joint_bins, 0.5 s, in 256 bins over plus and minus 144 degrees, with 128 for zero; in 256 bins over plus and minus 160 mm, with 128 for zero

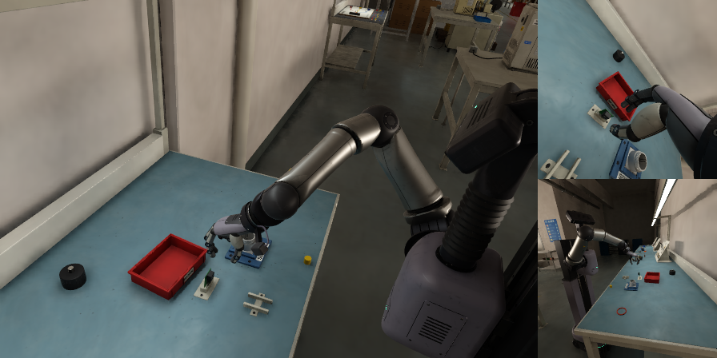R joints 138 11 62 104 -87 -59 86, 473 99 935, 3 1 -100, 99 11 3, 34, tips 13 17 104, 19 63 106, 5 64 105, -8 34 55. Torso joints 624. Base. Camera 180 600 1515, 32 -77 -54, -89 -44 10

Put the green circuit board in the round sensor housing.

125 127 124 126 125 132 128 95 127 118 130 129 132 128 128 130 130 128 128 130 128 128 128 128
